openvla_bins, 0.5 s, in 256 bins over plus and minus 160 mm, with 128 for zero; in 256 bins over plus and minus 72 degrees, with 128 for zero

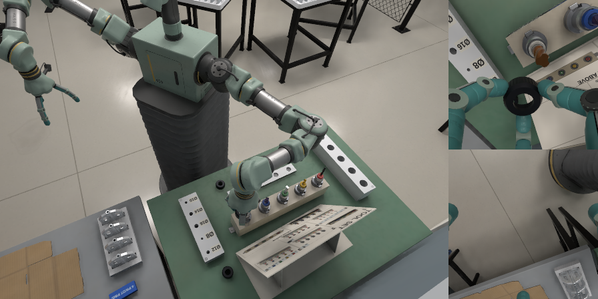R -660 -167 1020, 0 59 81, 87 39 -29, 142, tips 0 -82 147, 71 41 147, -71 41 147. L 58 211 880, 0 60 80, 89 -36 27, 35, tips 0 26 146, 23 -13 146, -21 -12 147. Base. Camera 1044, 1 -59 -80

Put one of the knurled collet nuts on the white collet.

128 128 128 128 128 128 255 128 128 128 128 128 128 128 128 128 139 111 135 129 116 111 37 128 128 128 128 127 128 128 128 128 128 128 128
